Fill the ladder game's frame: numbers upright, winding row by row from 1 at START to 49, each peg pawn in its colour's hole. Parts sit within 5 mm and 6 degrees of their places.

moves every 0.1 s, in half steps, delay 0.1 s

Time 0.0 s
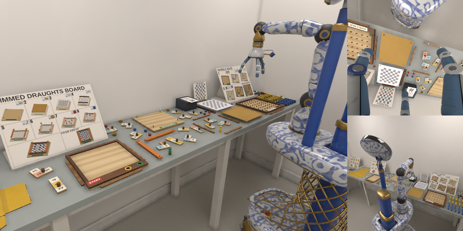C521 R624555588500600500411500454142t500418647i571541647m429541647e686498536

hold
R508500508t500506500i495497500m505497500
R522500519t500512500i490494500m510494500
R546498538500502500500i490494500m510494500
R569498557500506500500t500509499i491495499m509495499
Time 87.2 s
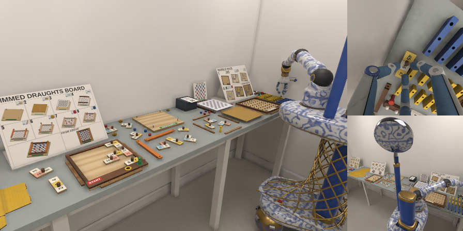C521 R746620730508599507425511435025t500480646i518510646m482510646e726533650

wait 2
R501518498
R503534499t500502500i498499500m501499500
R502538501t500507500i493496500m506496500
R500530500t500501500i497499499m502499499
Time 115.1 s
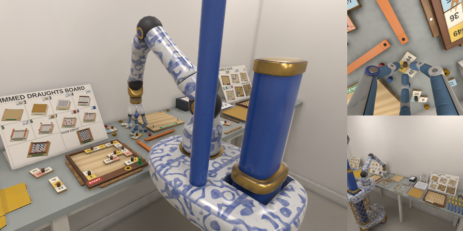C521 R455624513500600500405500532024t500479646i517510647m483510647e480500464

R502524501t500509500
R500512500t500504500i495498500m504497500
Rt500504500i495498500m505498500
R500500500i497498499m503498499
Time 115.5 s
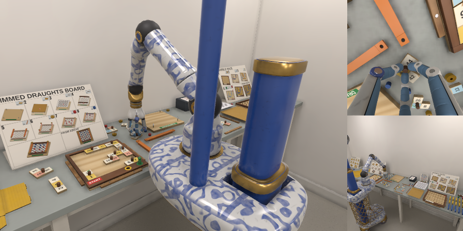C521 R455629513500600500405500532012t500487646i512507647m487507647e478503467

Rt500509496i490494494m511494494
Rt500514493i483490489m517490489
Rt500513493m516491490
Rt500511494i485492491m514492491
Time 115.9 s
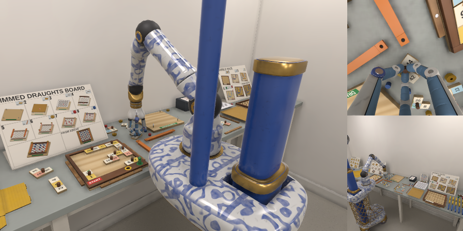C521 R455629513500600500405500532006t500490646i510506646m490506646e478503467

Ri486492491
R500496500
R500480500m513493492
R497464497500498500500
R484448482500488500500
R465444469500472500500
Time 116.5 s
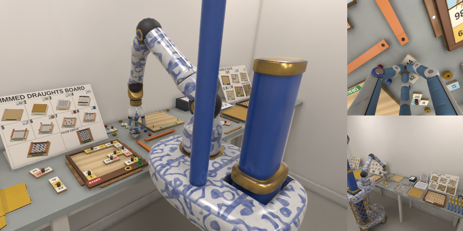C521 R455625513500600500405500531006t500490646i510506646m490506645e479501465

R453456457500452500500
R449476453500434500500
R449488451500426500500
R452494455500426500500
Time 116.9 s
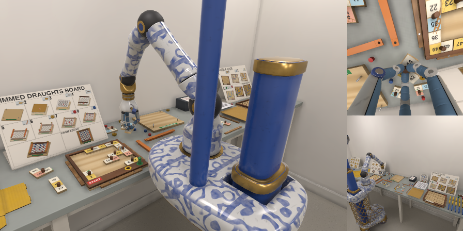C521 R446616504500600501400500498006t500490646i510506646m490506645e481495459

R454498456500424500500e492500488
R451498457500424500500
R451498457500426500500
R454500456499426502500
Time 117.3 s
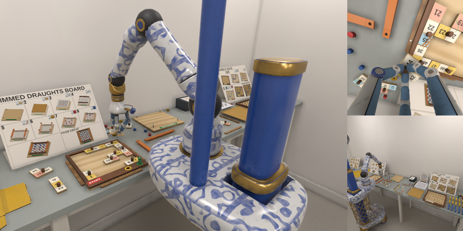C521 R436615494500600501417500444006t500490646i510506646m490506645e480495456

R454500456499424502500
R453500457502424501500
R454500456502424501500
R454498456500426500500
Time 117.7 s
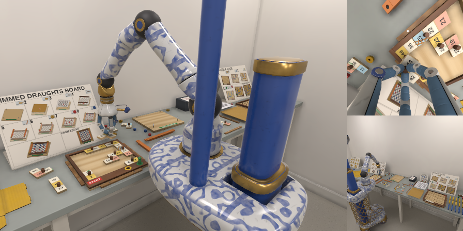C521 R424615483499600501467500406006t500490646i510506646m490506645e478497456

R453498457500426500500
R453500457502426501500e483514495
R454500456502424501500e481514494
R453502453502424501500e479518497
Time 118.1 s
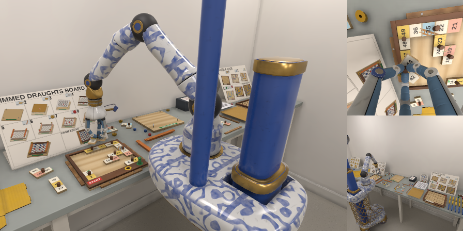C521 R416615475499600501516501401006t500490646i510506646m490506645e475499455

R446504450502428501500e475524498
R443510446500436500500e470530493
R448522450499456502500
R462532463499478502500
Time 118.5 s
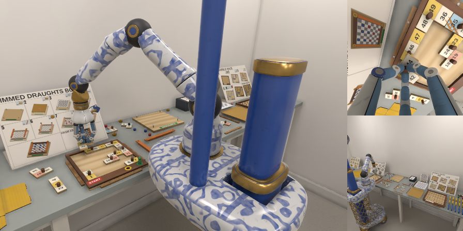C521 R405616464499600501564502423006t500490646i510506646m490506645e470504454

R478532479
R492526494
R500514500
hold
